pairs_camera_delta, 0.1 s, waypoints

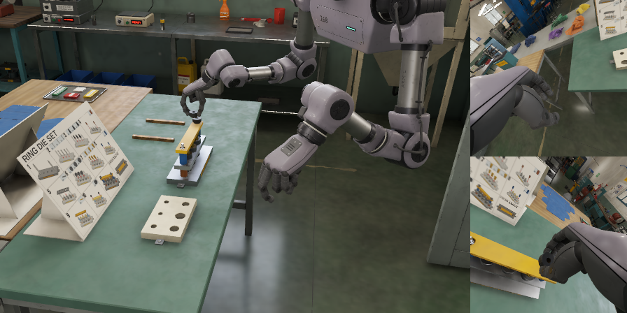R -152 -162 1670, -2 87 49, -95 -17 27, 25, tips 15 27 124, 22 66 125, 5 67 125, -12 43 56, -28 40 51. L 97 78 1013, -1 87 48, 90 -20 39, 36, tips 15 -21 124, 23 -72 125, 5 -72 126, -11 -40 66, -27 -37 59. Base. Camera 869, 2 -88 -48

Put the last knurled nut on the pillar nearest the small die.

R: position x=+0 y=+0 z=-1 rotation rx=-0.1 ry=+0.6 rz=+0.4 grip=-15 thumb thumb_x=+3 thumb_y=+29 thumb_z=-10 index index_x=-1 index_y=-14 index_z=-4 middle middle_x=+0 middle_y=-15 middle_z=-6 ring ring_x=+0 ring_y=+0 ring_z=+0 little little_x=+0 little_y=-1 little_z=+1 | L: position x=+0 y=+0 z=+0 rotation rx=-0.1 ry=+0.0 rz=-0.1 grip=+1 thumb thumb_x=+0 thumb_y=+0 thumb_z=+0 index index_x=+0 index_y=+1 index_z=+0 middle middle_x=+0 middle_y=+0 middle_z=+0 ring ring_x=+0 ring_y=+0 ring_z=+0 little little_x=+0 little_y=+0 little_z=+0 | base forward=+26 left=+58 turn_left=+9.4
